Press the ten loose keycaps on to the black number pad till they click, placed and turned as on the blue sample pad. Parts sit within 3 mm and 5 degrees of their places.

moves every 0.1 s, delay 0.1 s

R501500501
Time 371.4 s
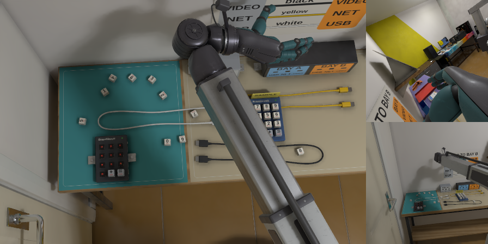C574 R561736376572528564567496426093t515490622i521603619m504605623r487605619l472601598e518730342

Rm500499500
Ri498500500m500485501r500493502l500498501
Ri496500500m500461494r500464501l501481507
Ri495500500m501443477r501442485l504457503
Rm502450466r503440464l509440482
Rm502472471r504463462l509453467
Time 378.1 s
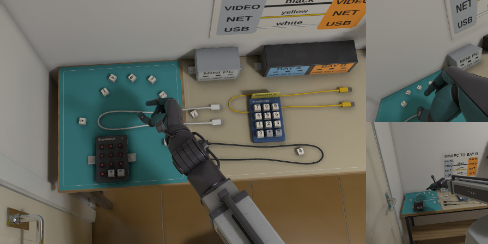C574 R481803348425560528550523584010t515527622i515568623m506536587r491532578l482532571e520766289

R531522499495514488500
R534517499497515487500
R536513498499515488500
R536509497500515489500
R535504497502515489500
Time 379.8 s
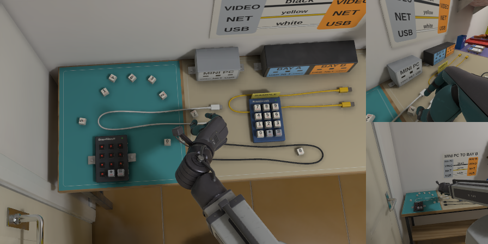C574 R515814346470579553587500549010t515527622i515568623m506536587r491532578l482532571e522771283

hold
R498508506
R495516510
R494518512
R494519513
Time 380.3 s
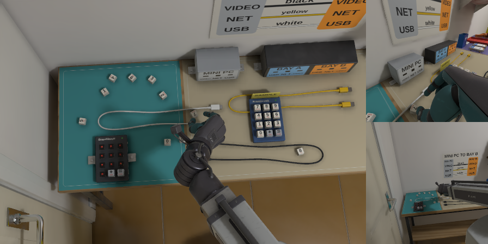C574 R513820349470579553587500549010t515527622i515568623m506536587r491532578l482532571e520775287

R494520513500501500500
R494522513
R496518509
R498512505t500501500
R500507502t500504499i500498500m501500499l501500500
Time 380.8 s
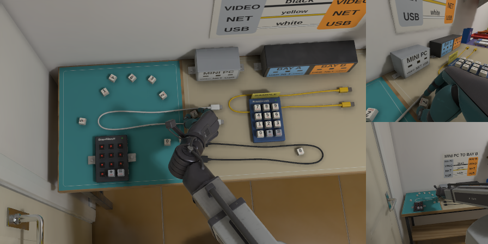C574 R511830354470579554588500548009t515527622i515568623m506536587r491532578l482532571e516784293

Rt501508498i501493499m501499497r500499497l501500498
R501502501t499500500i500501500m501500500r500499500l500501500
Rt499503499i500498499m499500500r500499499l500501500
Rt500506498i501494499m500499497r500499496l501500498
Rt500510497i502489498m500498496r500499496l502499496
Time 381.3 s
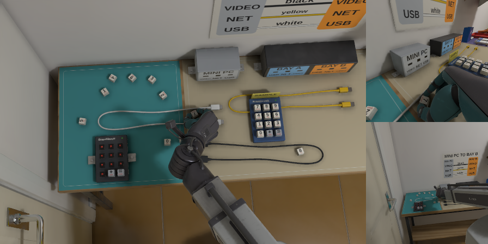C574 R511830354470579554588500548002t517532621i516563622m506536585r492531577l482532569e516785293

Rm500498496r500499496
Rt499504499i500497499m500498496r500499496l502500496
Rt499505499i500496499m500499496r500499496l501499496
Rt499502500i500499500m501499496r500499496l501499496
Ri500499500m500499496r500499496l500500497
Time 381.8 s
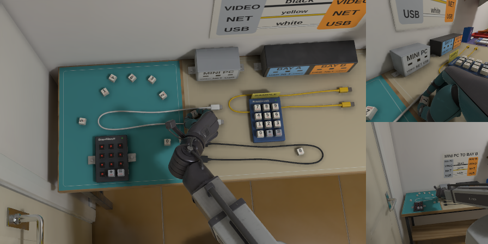C574 R511830354470579554588500548000t517533621i516563622m507533578r492529571l483531562e516785293

Rt499503499i500497499m500499496r500500496
R500499501t499504499i500494499m500500497r500500496l500500498
R500493501t500506498i501493499m500500497r500500496l501500498
R500487501500499500500t500502499i500498499m500500497
R497486500500495500500t500504499i500496499m500500499r500501498l501500501
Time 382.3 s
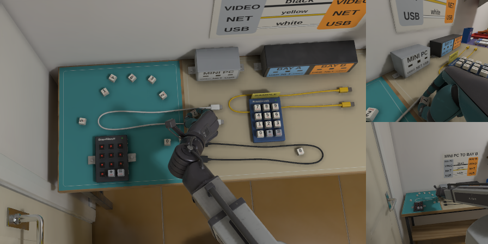C574 R510827354470579553587500549000t516533621i516562622m507532573r492529566l483531558e516782292

R493489499500490500500i500497499m500501502r500501500l500500503
R489491498500486500500t501506499i501496499
R487491498500483500500m500500502r499500501l500500503
R487492497500481500500i501495499
R487493497500481500500t501506499i501493499r500500499l501500501
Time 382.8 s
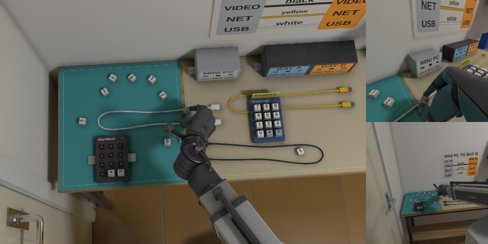C574 R504822353457579543571500571000t516534621i516563622m507533575r492529568l483531561e521777290

R487494498500482501500t501507498i501492498m500500498r500500497l501500499
R486494498499482501500t501509497i501490498m500500497r500500496l501500498
R486494497499481500500t501510497i501490498m500500496r500500496l501500498
R486495497500481500500t501511496i502489497r500500496l501500498
R486496498500481501500m500500498
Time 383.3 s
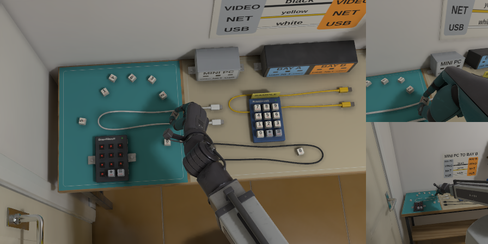C574 R495818350445580526542500591000t516534622i516562622m507533572r492529565l483531558e526774290

R485496498499481501500i501489497
R485496498499481501500m500500499
R486496498500481501500
R485496498500481501500
R485497498500481501500
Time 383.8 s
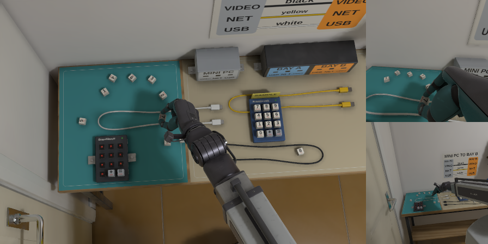C574 R486816348439579503505500600000t516534621i516562622m507533570r492529564l483531557e529773296

R484497498500481501500
R484497497499481501500
R484498497499481501500
R484498498500481501500
R484498498500481500500
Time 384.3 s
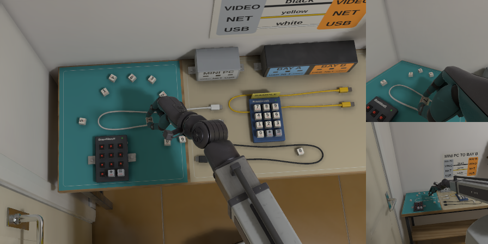C574 R478815346441579484473499596000t516534621i516562622m507533570r492529564l483531557e528772306

R484498498499481500500
R484498497499481501500
R484499497499481501500
R484499497499482501500
R484499498499482501500
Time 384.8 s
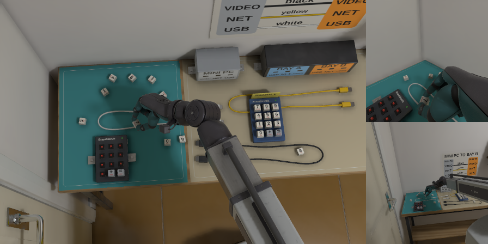C574 R469814343450579465442500581000t516534621i516562622m507533570r492529564l483531557e524772318

R483500497499481500500
R483500497499481500500
R484499497499482501500t501510497i501490498
R484500497500481500500t501511496i501489497
R483500497500481500500i502489497
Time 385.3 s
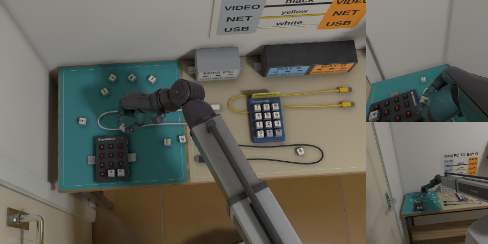C574 R459814341468580448415500552000t516534621i516562622m507533570r492529564l483531557e513772331

R483500497499482500500t501507498i501493499
R484500497499482500500t501509497i501492498
R484501497500482501500t501507498
R483501497500482501500t500504499i500495499m500500501r499500500l501500502
R483500497499482500500m500500503r499500501l501500503
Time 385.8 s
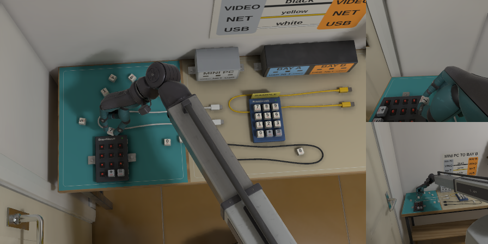C574 R451814338486579441403500523000t517534622i516562622m507533571r492529564l483531557e499773343

R485500497499483500500m500500504r499500502l501500504
R486501497500485500500m500500504
R489502497500488500500r500501501l501501503
R492501498500491500500m500500502
R496500499
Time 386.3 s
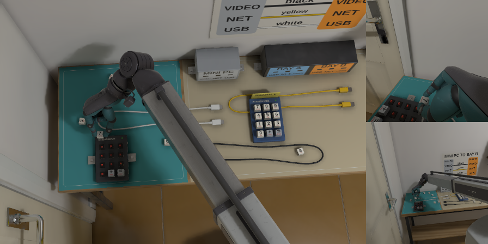C574 R444815336502579439400500497000t516534622i516563622m507533575r492530568l483531561e485774350

hold
hold
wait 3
R502499500
hold
hold
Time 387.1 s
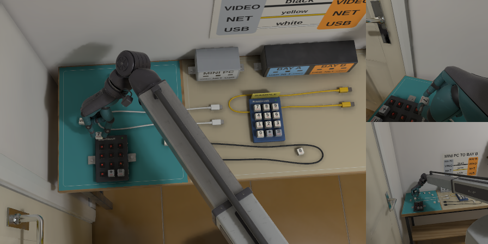C574 R444815336502579439400500496000t516534622i516563622m507533576r492530568l483531561e485774350

hold
R501505496500498500500
R501510491
R501512489500498500500
R502512491500498500500
R501511494
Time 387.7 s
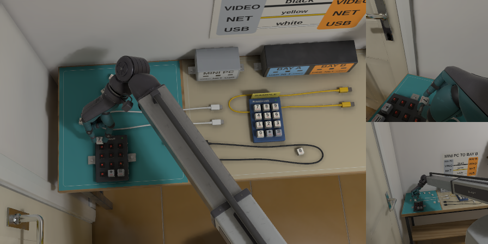C574 R444820332504579439400500493000t516534622i516563622m507533576r492530568l483531561e484778347

R501509497499499500500
R501507500
R501506501
R501505501
R501503500t500504499i500497500r499500500
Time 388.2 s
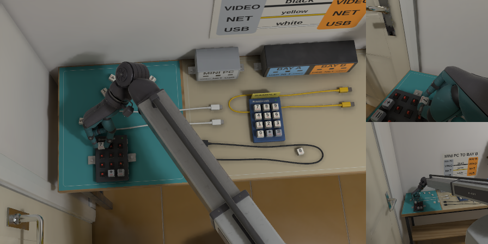C574 R445824331505579439400500492000t516534622i516563622m507533576r492530568l483531561e484782347

Rt500501500i500499500r500500499l500500501
Rt500499500i500501500r500500499l500500499
Rr500500499l501500500
Rt500499500i500501500l501500500
Rt500499500i500501500
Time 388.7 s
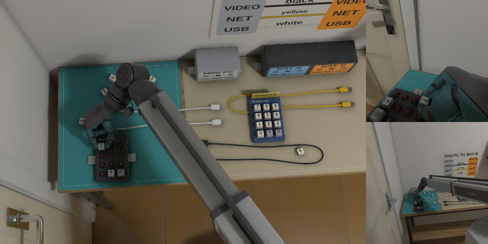C574 R445825331505579439400500492001t516532622i516564623m507533576r492530568l483531561e484783347

Rt500497500i499503500
Rt500494500i500505500m500501503r500500503l500500502
Ri500504500l500500505
Rt499497500i500502500m500501503r499501503l500500505
Rm500501503r499501503l500500505
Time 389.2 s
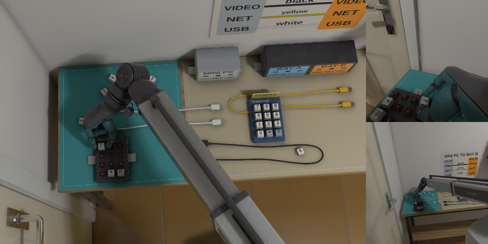C574 R445825331505579439400500492009t516527622i515569623m507534579r492530572l482531564e484783347

Rt499499500m500501503r499501503l500500504
Rm499501503r500501503
Rm499501503r500501502l500501502
Rm500501503r500500502l500501502
R501499501m500501503
Rl500501502
R500498501m500501502
R500496501
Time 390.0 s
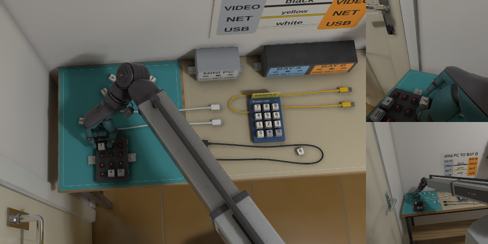C574 R445825331505579439400500492011t515526622i515569623m506536586r491531578l482532570e484782347

R501494501501500496500m500500501
R501494502501500491500
R500494504501500489500
R500495505501500489500
R501497504
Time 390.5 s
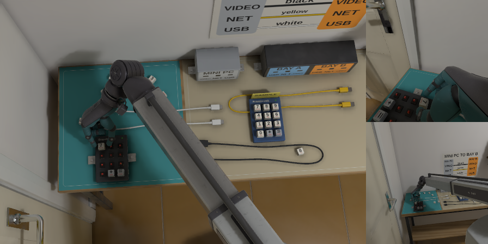C574 R445822332515578440401514492011t515526622i515569623m506536587r491531578l482532570e479777348

R501498502500500498500
hold
hold
R509499498
R516499497
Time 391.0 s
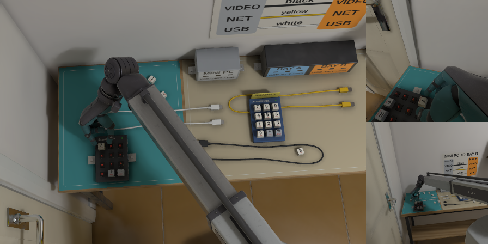C574 R445821333519578440402518492011t515526622i515569623m506536587r491531578l482532570e479776348

R513501498
R504504499
R501508499
R501511498
hold
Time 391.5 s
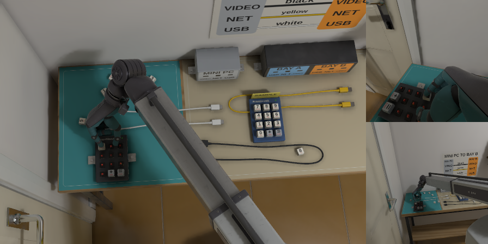C574 R449822331518578440402516493010t515526622i516567623m506536587r491531578l482532570e482777347

Ri499504500
R503509498i498504501
Ri498505501
R503507498
R502496498i497506500
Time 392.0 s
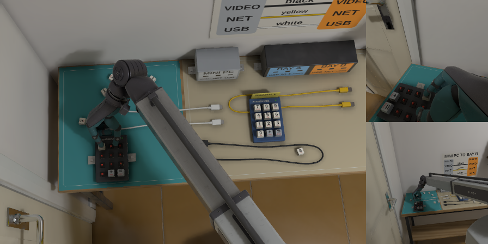C574 R449822332517578440401516493010t515526622i516567623m506536587r491531578l482532570e483777347

R504485498500500498500t500501500i497505500
R515480499500503499500i499501500
R530484501500507501500i500497500
R543489501500511502500
R552491500500513501500
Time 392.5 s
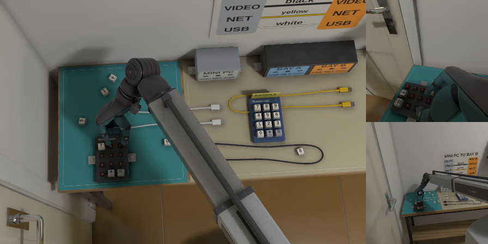C574 R461815331510579439401515503011t515527622i515569623m506536587r491531578l482532570e497770343

R555493500500514501500i500499500
R555494501500514502500
R555496501500514502500
R556497500501514501500
R556498500501514501500
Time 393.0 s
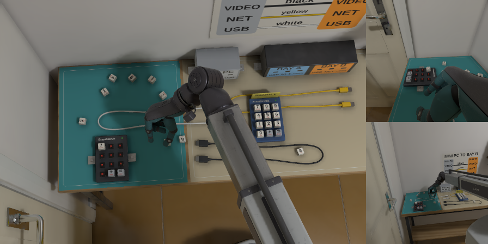C574 R491812330490579440406512531010t515527622i515568623m506536587r491531578l482532570e532768332

R556500500501514501500
R556501500501514501500
R555501500501514501500
R555502500501514501500
R555503500501514501500
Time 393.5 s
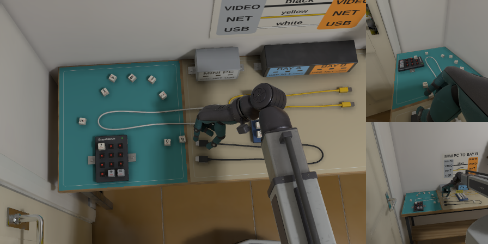C574 R522812330471580447418508557010t515527622i515568623m506536587r491531578l482532570e564768319

R554504500501514500500
R554505500501514500500
R554505500501514500500
R555506500501514500500
R555507500501514500500
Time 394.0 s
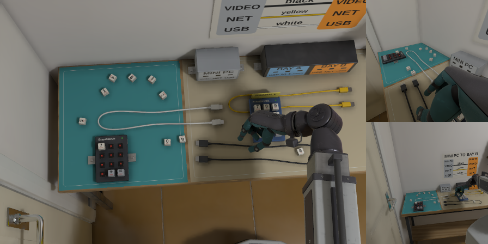C574 R552814329456580459437505577010t515527622i515568623m506536587r491531578l482532570e590770306

R555507500502514500500
R554508500502514500500
R552509500501513500500
R550509500501513500500
R545508500502512499500
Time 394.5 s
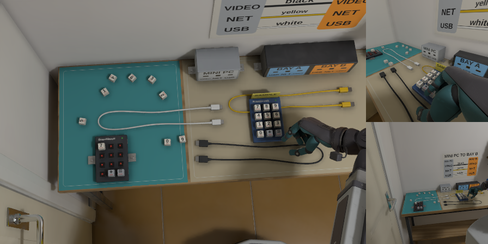C574 R581818328445580475460501592010t515527622i515568623m506536587r491531578l482532570e613774294

R536507500501509499500
R526506501500507499500
R513504502
R504502501
R500501501
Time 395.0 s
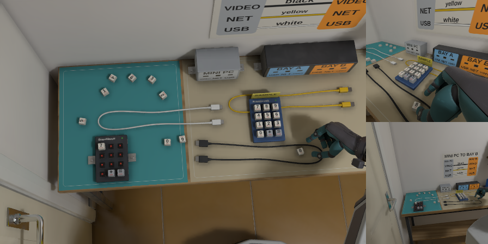C574 R593821328444581482470500596010t515527622i515568623m506536587r491531578l482532570e621776290

hold
hold
hold
R499500501
R498501502
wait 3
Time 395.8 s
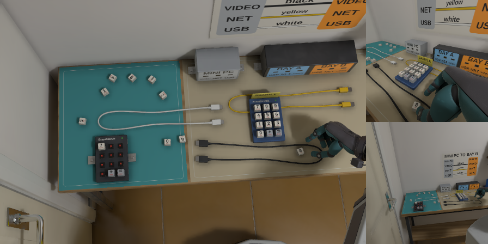C574 R592821328444581482470500595010t515527622i515568623m506536587r491531578l482532570e621776291

R494509499501500500500
R489517498501499500500
R489517498
R491514498500499500500
R494510499
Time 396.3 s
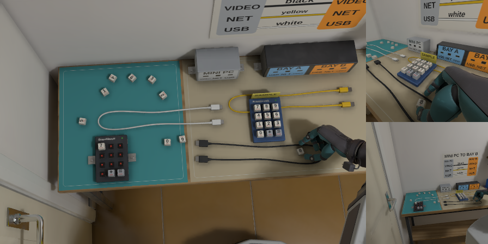C574 R588828327444581482469499595010t515527622i515568623m506536587r491531578l482532570e617781290

R497507500t500502500i500498500
hold
R499502501
Rt500501500i501497500
Rt500505500i501494499
hold
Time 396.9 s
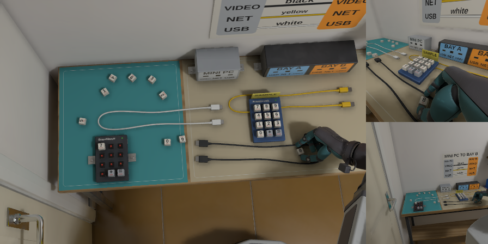C574 R587830327444581482469499595008t515529622i515567623m506536587r491531578l482532570e617783290

Rt499505500i500495500
Rt499505500
Ri501493499
Rt500505498i500496499m500500499
Rt501511496i501491498m500499496r500499496l501500498
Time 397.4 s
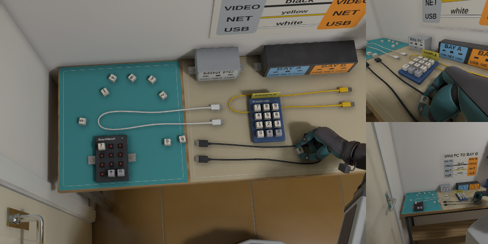C574 R587830327444581482469499595001t515534623i516564622m506536587r491531578l482532570e617783290

Rt501515495i502487497m500498496l502499496
Ri502487497m500498496r500499496
Rm500498496r500499496l502500496
Rt501512495m500498496r500499496l502500496
Rm500499496r500499496l501500496
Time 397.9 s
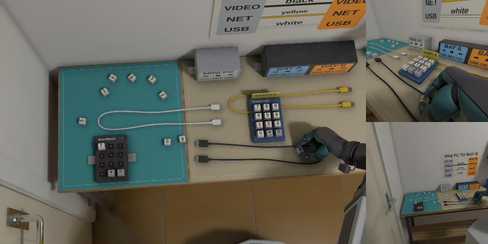C574 R587830327444581482469499595000t515537622i516564622m506534581r492530573l483531564e617783290

R500500501m500499496r500499496l501499496
R500493501m500499496r500499496l500499496
R498486501t501510497i502489498m500499496r500499496l500500497
R488484506500501500500t501507498i501493499m501499496r500499496
R477485514500502500500t500505498i500494499m500500498r500500497l501501501
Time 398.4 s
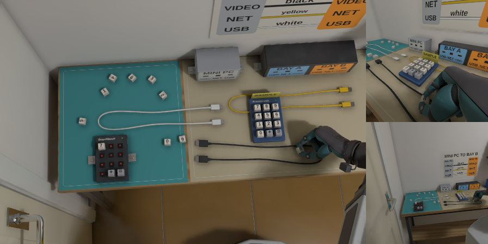C574 R586826328444581482469499595000t515536622i516564623m507532575r492528568l483530558e615779290

R469486524500502500500i500495499m500501500r500501499l501501503
R465487533500502500500t501507498m500501502
R460490530500503500500t501509497i501493499m500501501
R455491523500504501500t501510497i501492499m500500499r500500498l500500501
R451492516t501511496i501491498m500500497r500500497l500500499
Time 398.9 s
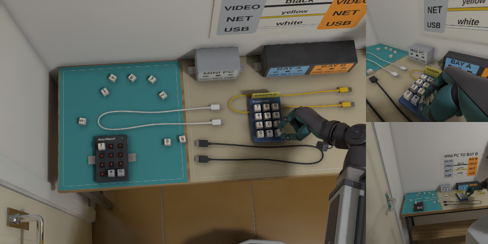C574 R567819341444581484473500596000t515535622i516563622m507533575r492529568l483531560e598773301

R449493511501503500500t502512496i502490498m500500497r500500496
R447493508501504500500t502513495i502488497m500500497l501500498
R447494505r500500497
R448496503500503501500
R448497501500504501500
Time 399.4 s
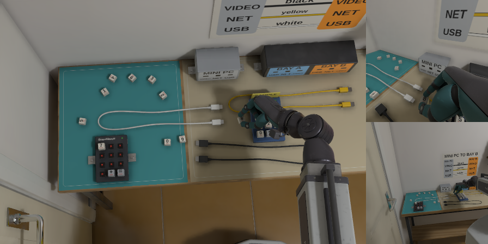C574 R539815347443581487478500597000t515536622i516563622m507533571r492529565l483531557e574770303

R447497499
R447498498500503500500
R447499497500504500500
R447499496501503501500
R448499493501503501500
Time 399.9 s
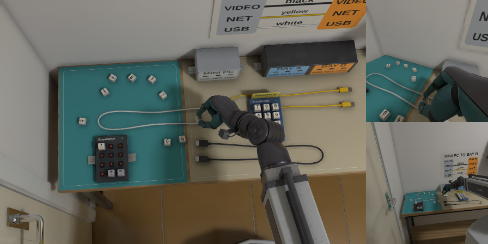C574 R509814346443581490484500599000t515536622i516563622m507533571r492529564l483531557e549769300

R449500490500503500500
R449501487500503500500
R450501484500503501500
R452502481500503501500
R454503479500504500500
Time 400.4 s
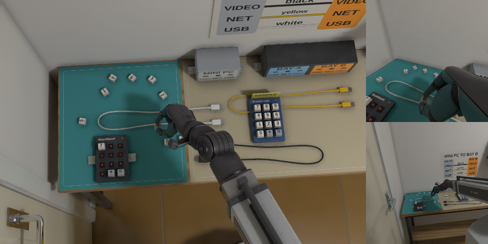C574 R480814339442581494489500599000t515536622i516563622m507533571r492529564l483531557e525770293

R457503480500504500500
R460504482500503501500
R468504489500502501500
R477503496
R488502500t501510497i501489498
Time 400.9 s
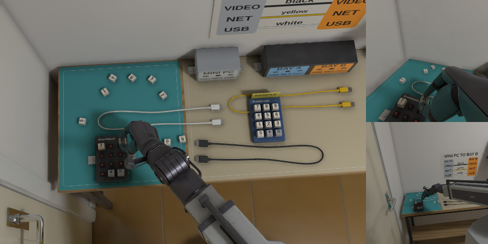C574 R458816330441581497495499600000t515536622i516563622m507533571r492529564l483531557e508772286

R497501501t501506498i501493499l500500501
Rt501505499i501494499m500500502r499501500l500500503
Rt501506498i501495499m500500504r499501501l500500504
Rm500500504r499500502l501500504
Rm500500503
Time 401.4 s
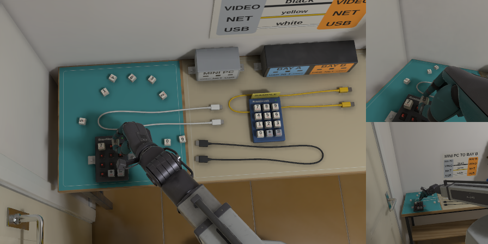C574 R456816330441581497495500600000t515535622i516563622m507533573r492530566l483531559e507772286

R501500501500501500500
R502500501
hold
Rm500500501r500501500l501500502
hold
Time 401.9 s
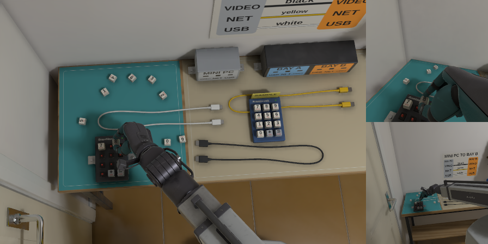C574 R457816330441581498495500600000t515535622i516563622m507533576r492530569l483531561e507772286

hold
R496504501499500500500
R491508500
R490509500499501500500
R492509500
R495508501
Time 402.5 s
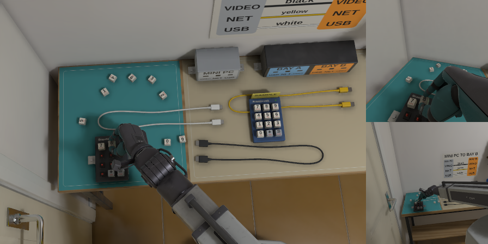C574 R452821330441581497496501600000t515535622i516563622m507533576r492530569l483531561e503775286

R498507501
R500507501
R501507500
R501505500
R501503501t500505498i500497499r500500499l500500501
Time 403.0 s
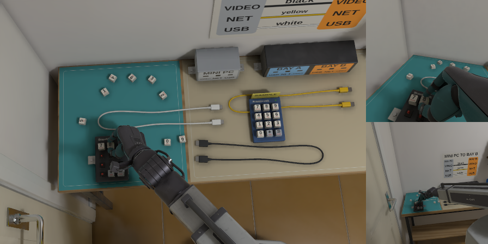C574 R452824330441581497496501600000t515535622i516563622m507533576r492530569l483531561e502778286

Rt500502500i500499500
Rt500499500i500501500r499500500l501500500
Rr499500500l501500500
Rt500499500i500501500r501500500
R500500501i500501500r501500500
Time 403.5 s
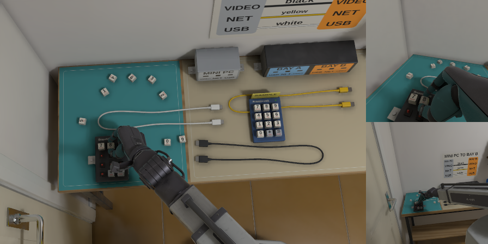C574 R452824330441581497496501600000t515533623i516565623m507533576r492530570l483531561e502779286

Rt501497500i500503501
Rt500492499i499506500m500501503r499500502l500500502
Rt500493499i499505500m500502507r499500504
Ri499502500m500501503r499500505l500500502
Rm500501503r500500504l500500502
